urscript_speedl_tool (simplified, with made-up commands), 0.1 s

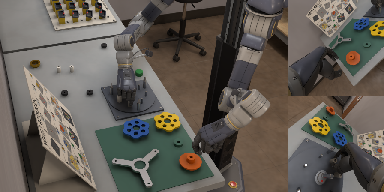R -16 1084 1316, -2 100 0, 18 0 -98, 8, tips 16 30 124, 16 61 125, 7 45 63, -10 43 56, -22 42 51. L 251 992 962, 0 100 0, 100 0 9, 41, tips 15 -19 124, 23 -75 125, 7 -75 126, -10 -40 66, -22 -39 60. Base. Camera 1125, 2 63 78, 100 -4 0

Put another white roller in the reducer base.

right: speedl(in_tool([0.003, 0.001, -0.017, 0.00, 0.00, 0.00]), a=5)
right: rq_move(218)
right: set_thumb([0.000, -0.024, 0.000])
right: set_index([0.001, 0.031, 0.000])
right: set_middle([0.000, 0.000, 0.010])
right: set_ring([0.001, 0.003, 0.011])
right: set_little([0.000, 0.000, 0.000])
left: speedl(in_tool([0.000, 0.000, 0.000, 0.00, 0.00, 0.00]), a=5)
left: rq_move(148)
left: set_thumb([0.000, 0.000, 0.000])
left: set_index([0.000, 0.000, 0.000])
left: set_middle([0.000, 0.000, 0.000])
left: set_ring([0.000, 0.000, 0.000])
left: set_little([0.000, 0.000, 0.000])
set_base([0.000, 0.000, 0.00])
